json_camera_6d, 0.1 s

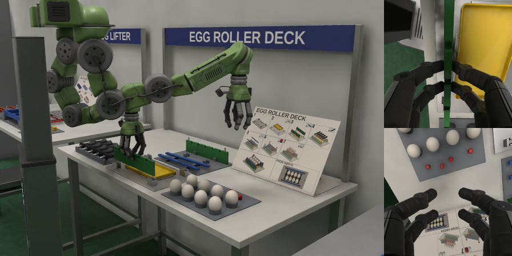R 167 -12 1468, 0 97 23, -43 -21 88, 30, tips 18 -23 146, 18 23 147, -18 23 147, -18 -23 147. L -243 113 1650, 0 97 23, 75 -15 64, 3, tips 18 9 145, 18 -10 146, -18 -10 146, -18 9 146. Base. Camera 1434, 0 -97 -23
{"right": {"position": [0.167, -0.012, 1.468], "rotation": [-0.901, 0.096, -0.424, -0.435, -0.208, 0.876], "gripper": 0.030, "thumb": [0.018, -0.023, 0.146], "index": [0.018, 0.023, 0.147], "middle": [-0.018, 0.023, 0.147], "ring": [-0.018, -0.023, 0.147]}, "left": {"position": [-0.243, 0.113, 1.650], "rotation": [-0.658, -0.172, 0.733, 0.753, -0.152, 0.641], "gripper": 0.003, "thumb": [0.018, 0.009, 0.145], "index": [0.018, -0.010, 0.146], "middle": [-0.018, -0.010, 0.146], "ring": [-0.018, 0.009, 0.146]}, "base": [0.000, 0.000, 0.000]}

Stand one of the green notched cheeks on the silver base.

{"right": {"position": [0.167, -0.012, 1.468], "rotation": [-0.901, 0.097, -0.424, -0.435, -0.208, 0.876], "gripper": 0.031, "thumb": [0.018, -0.023, 0.146], "index": [0.018, 0.024, 0.147], "middle": [-0.018, 0.024, 0.147], "ring": [-0.018, -0.024, 0.147]}, "left": {"position": [-0.244, 0.113, 1.650], "rotation": [-0.652, -0.166, 0.740, 0.758, -0.146, 0.635], "gripper": 0.000, "thumb": [0.018, -0.015, 0.131], "index": [0.018, 0.024, 0.124], "middle": [-0.018, 0.027, 0.122], "ring": [-0.018, -0.025, 0.123]}, "base": [0.000, 0.000, 0.000]}
